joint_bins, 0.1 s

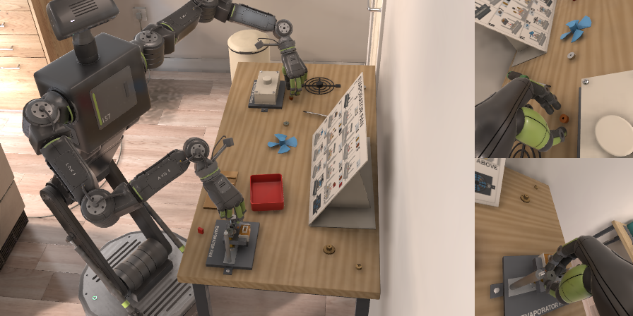R joints 63 16 -63 93 28 -96 67, 557 -38 954, 0 0 -100, 99 -14 0, 11, tips 14 34 124, 24 61 125, 6 60 125, -10 40 59, -21 39 53. L joints 78 99 -101 70 140 -57 -81, 316 627 900, -1 -1 -100, -85 52 0, 28, tips 15 -25 124, 23 -68 125, 6 -68 125, -10 -40 66, -22 -39 60. Torso joints 439. Base. Camera 1350 -926 2193, -49 58 -65, 80 60 -7

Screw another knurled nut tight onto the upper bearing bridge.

128 137 129 133 140 147 101 41 128 126 128 128 130 128 129 130 128 128 128 128 128 128 128 128 128 128 128 128 128 128 74 128 128 128 128 128 128 128 128 128 128 128 128 128 128 128 128 128 128 128
